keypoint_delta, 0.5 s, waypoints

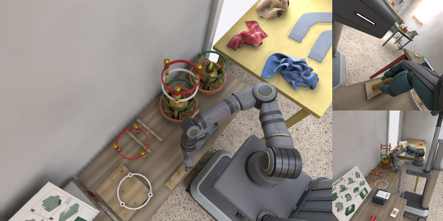R 84 1041 174, 0 100 0, -11 0 -99, 9, tips 13 28 104, 20 49 105, 5 50 105. Base. Camera 1106, -1 92 39, 100 2 0

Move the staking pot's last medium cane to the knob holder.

R500499500500501506499501497t500497500i500503500m500503500 B500500500
